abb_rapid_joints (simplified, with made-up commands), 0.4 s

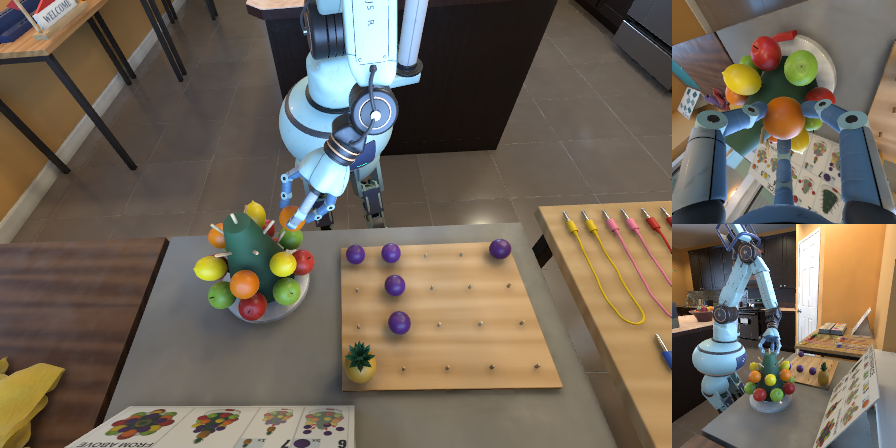R joints 3 16 141 -81 39 38, 306 -178 934, 7 -64 -77, 84 46 -30, 44, tips 0 -30 146, 26 15 146, -26 15 146. Torso joints 278. Base. Camera 721 -166 1426, -60 10 -80, 25 97 -7
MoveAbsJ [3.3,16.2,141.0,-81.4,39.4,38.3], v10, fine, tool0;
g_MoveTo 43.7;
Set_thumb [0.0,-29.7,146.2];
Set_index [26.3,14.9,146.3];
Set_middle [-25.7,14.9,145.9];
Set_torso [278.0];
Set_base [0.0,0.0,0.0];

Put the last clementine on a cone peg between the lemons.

MoveAbsJ [3.3,17.0,141.0,-82.7,40.0,39.7], v20, fine, tool0;
g_MoveTo 28.9;
Set_thumb [0.0,-18.5,142.2];
Set_index [11.3,5.0,140.3];
Set_middle [-12.7,6.9,140.9];
Set_base [0.0,0.1,0.0];
